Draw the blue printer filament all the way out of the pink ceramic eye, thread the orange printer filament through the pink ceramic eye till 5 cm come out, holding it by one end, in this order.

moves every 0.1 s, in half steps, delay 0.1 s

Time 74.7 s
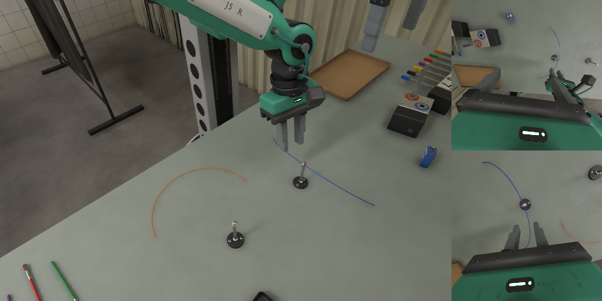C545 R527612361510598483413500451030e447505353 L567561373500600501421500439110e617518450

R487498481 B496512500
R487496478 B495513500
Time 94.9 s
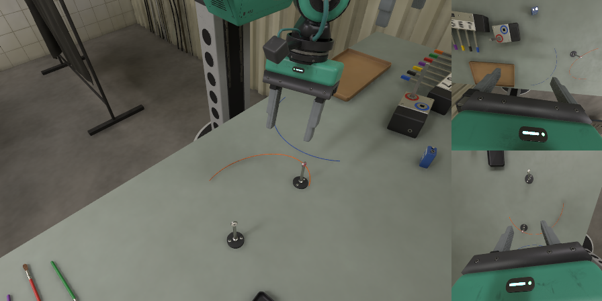C545 R522589346486596477414500552060e447497381 L580560395500600501421500439110e631518472

done
